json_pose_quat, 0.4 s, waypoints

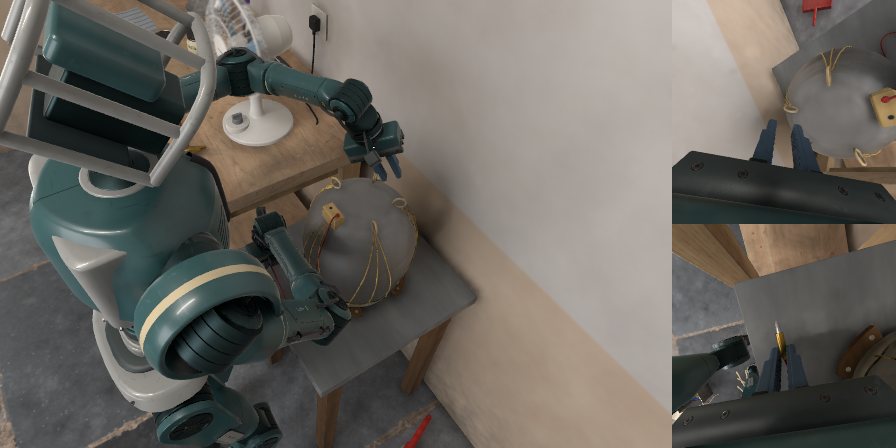R 295 151 47, 3 22 -98, 100 -4 3, 10. L 523 -13 403, 40 -23 -89, -65 61 -45, 22. Base. Camera -4 -539 1118, 38 51 -77, 83 -56 4
{"right": {"position": [0.295, 0.151, 0.047], "rotation": [0.066, -0.715, -0.691, -0.088], "gripper": 0.010}, "left": {"position": [0.523, -0.013, 0.403], "rotation": [0.138, -0.397, 0.887, -0.193], "gripper": 0.022}, "base": [0.000, 0.000, 0.000]}

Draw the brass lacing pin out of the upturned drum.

{"right": {"position": [0.289, 0.139, 0.121], "rotation": [0.087, -0.786, -0.602, -0.113], "gripper": 0.000}, "left": {"position": [0.520, -0.023, 0.396], "rotation": [0.106, -0.314, 0.927, -0.176]}, "base": [-0.001, 0.001, -0.001]}
